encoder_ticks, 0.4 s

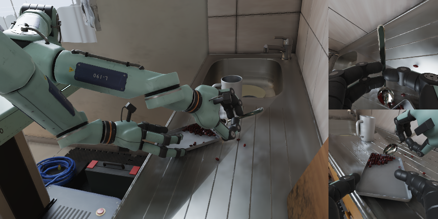R joints 14 63 14 126 135 65 -152, 632 9 27, 68 60 -42, 69 -72 10, 86, tips 0 -60 176, 15 32 176, -15 65 177. L joints -58 107 -84 69 17 47 100, 814 79 66, 54 61 -57, 18 -75 -64, 0, tips 0 12 158, 15 -10 160, -15 -8 160. Torso joints 540. Camera 865 -605 469, -32 82 -47, 94 31 -11
2203,2769,2205,3486,3585,2785,318,86,0,-60,176,15,32,176,-15,65,177,1387,3270,1091,2832,2244,2577,3189,0,0,12,158,15,-10,160,-15,-8,160,540

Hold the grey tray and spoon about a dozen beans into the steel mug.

2203,2769,2205,3486,3585,2785,318,71,0,-38,175,15,32,176,-15,27,175,1381,3272,1092,2836,2244,2579,3191,0,0,9,156,15,-10,161,-15,-5,159,540
